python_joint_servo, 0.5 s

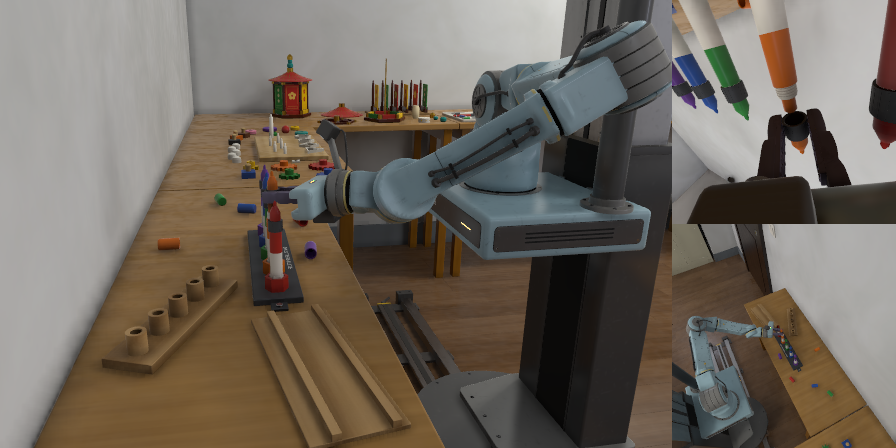R joints -89 76 -61 114 -81 31 -23, 537 241 137, 87 -49 -10, 49 87 1, 20. Torso joints 493. Base. Camera 595 1098 361, -16 -94 -30, -99 17 0
arm.servo_j([-1.559, 1.327, -1.071, 1.997, -1.417, 0.546, -0.410])
arm.gripper.move(0.020)
torso.move(0.493)
base.move(0.000, 0.000, 0.000)

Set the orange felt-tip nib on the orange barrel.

arm.servo_j([-1.554, 1.363, -1.063, 1.990, -1.420, 0.549, -0.376])
arm.gripper.move(0.000)
